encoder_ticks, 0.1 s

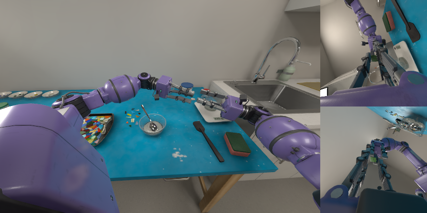R joints 103 24 -60 38 -11 77 -106, 672 212 170, -34 93 14, -94 -32 -14, 30. L joints 43 80 -3 90 153 -59 5, 634 266 189, 35 -92 -16, 7 19 -98, 19. Torso joints 347. Camera 191 59 439, 61 55 -57, 67 -74 0
3223,2327,1369,2483,1927,2927,837,30,2537,2957,2016,3070,3788,1378,2105,19,347

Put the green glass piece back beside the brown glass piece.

3223,2325,1369,2481,1927,2927,837,30,2537,2957,2017,3069,3788,1378,2105,14,347
